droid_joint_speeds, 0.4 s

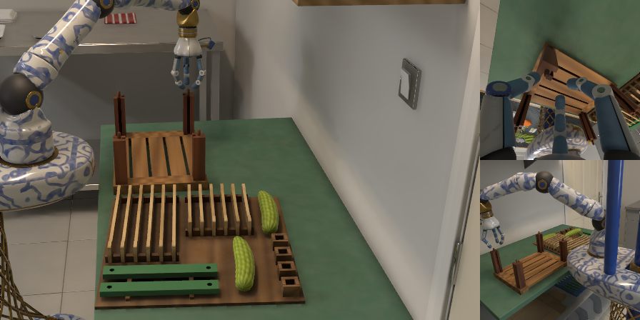R joints -45 48 -12 58 4 79 125, 519 345 209, -1 -12 -99, 1 -99 12, 41, tips 0 -43 147, 18 11 147, -18 11 147. Torso joints 572. Base. Camera 344 -1760 956, 15 89 -43, 99 -15 2

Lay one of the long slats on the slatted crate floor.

[0.08, -0.52, 0.03, 0.78, -0.09, -0.32, -0.49, 0.80, 0.000, 0.038, 0.000, 0.000, 0.000, 0.000, 0.000, 0.000, 0.000, 0.000, 0.000, 0.000, 0.000]
